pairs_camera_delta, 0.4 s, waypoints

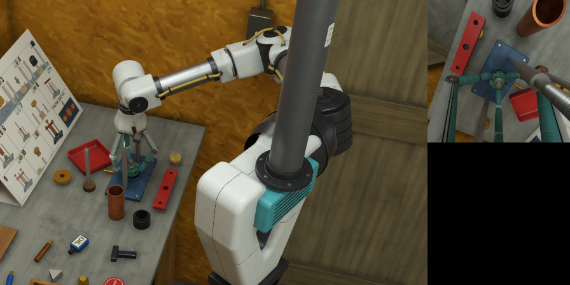R -226 65 1741, -8 75 66, -97 -20 11, 39, tips 0 -26 198, 22 13 199, -22 13 199. Base. Camera 2078, 8 -75 -66

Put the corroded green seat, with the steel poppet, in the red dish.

position x=-57 y=-43 z=+2 rotation rx=-1.2 ry=+12.8 rz=+11.4 grip=-15 thumb thumb_x=+0 thumb_y=+15 thumb_z=-4 index index_x=-22 index_y=-13 index_z=-8 middle middle_x=+21 middle_y=-12 middle_z=-7 | base forward=+0 left=+0 turn_left=+0.0
